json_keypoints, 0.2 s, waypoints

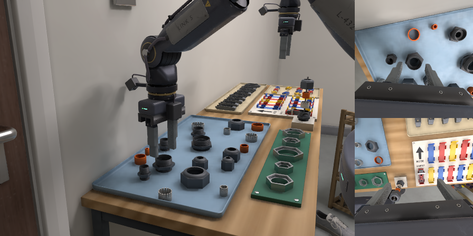R 372 -403 1055, 1 0 -100, 0 -100 0, 110. L 566 163 881, 0 0 -100, -25 -97 0, 54. Base. Camera 240 806 1164, 39 -88 -28, -91 -41 -1
{"right": {"points": [370.7, -403.0, 1175.3, 371.7, -338.1, 1055.2, 371.7, -468.1, 1055.4]}, "left": {"points": [565.8, 163.0, 1000.8, 556.4, 127.1, 880.9, 575.0, 198.6, 880.8]}, "base": [0.0, 0.0, 0.000]}

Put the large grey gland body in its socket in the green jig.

{"right": {"points": [370.9, -403.1, 1175.2, 371.8, -338.1, 1055.1, 371.8, -468.1, 1055.2]}, "left": {"points": [565.7, 162.3, 991.2, 556.3, 126.4, 871.2, 574.9, 197.9, 871.2]}, "base": [0.1, -0.1, 0.000]}
